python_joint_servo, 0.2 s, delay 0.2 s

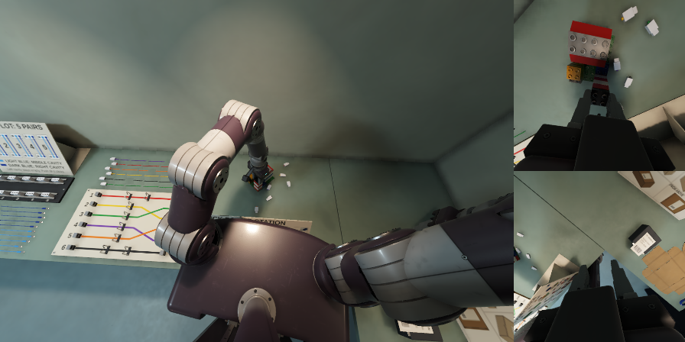R joints 60 -5 18 124 -1 43 -29, 194 -420 402, 0 -1 -100, -49 -87 1, 42. L joints -14 42 41 82 0 15 -21, 422 95 120, 0 0 -100, -59 -81 0, 31. Torso joints 849. Base. Head 12 60. Camera 6 12 928, 49 10 -87, 21 -98 0
right.servo_j([1.040, -0.094, 0.309, 2.164, -0.011, 0.758, -0.515])
right.gripper.move(0.042)
left.servo_j([-0.253, 0.734, 0.709, 1.429, -0.003, 0.269, -0.369])
left.gripper.move(0.031)
torso.move(0.849)
base.move(0.000, 0.000, 0.000)
head.move(0.208, 1.047)

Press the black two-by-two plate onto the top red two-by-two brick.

right.servo_j([1.035, -0.093, 0.308, 2.162, -0.012, 0.761, -0.509])
left.servo_j([-0.253, 0.773, 0.710, 1.402, -0.002, 0.259, -0.370])
left.gripper.move(0.001)
